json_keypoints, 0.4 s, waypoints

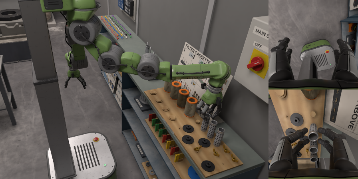R 590 -480 869, 0 1 -100, 100 0 0, 26, tips 19 -21 146, 18 20 146, -18 21 146, -18 -20 146. L 74 432 575, 0 0 -100, 93 -36 0, 126, tips 18 74 147, 18 -74 147, -18 -74 147, -18 74 147. Base. Camera -89 -1168 1622, 32 76 -57, 93 -36 3
{"right": {"points": [590.9, -481.1, 989.0, 567.5, -480.4, 869.1, 613.1, -480.5, 868.9], "thumb": [18.8, -21.3, 146.1], "index": [18.4, 20.3, 146.1], "middle": [-18.4, 21.0, 146.3], "ring": [-18.4, -20.3, 146.1]}, "left": {"points": [73.3, 432.6, 695.3, 141.7, 405.8, 575.6, 5.5, 458.9, 575.1], "thumb": [18.4, 74.0, 146.6], "index": [18.4, -74.1, 146.5], "middle": [-18.4, -74.1, 146.5], "ring": [-18.4, 74.0, 146.6]}, "base": [0.0, 0.0, 0.000]}

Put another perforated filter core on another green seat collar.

{"right": {"points": [590.5, -481.2, 982.9, 566.7, -480.7, 862.9, 614.2, -480.8, 862.9], "thumb": [18.8, -21.8, 146.6], "index": [18.4, 21.8, 147.0], "middle": [-18.4, 21.6, 146.7], "ring": [-18.4, -22.3, 147.1]}, "left": {"points": [73.1, 432.4, 695.6, 141.5, 405.5, 575.8, 5.3, 458.6, 575.3]}}
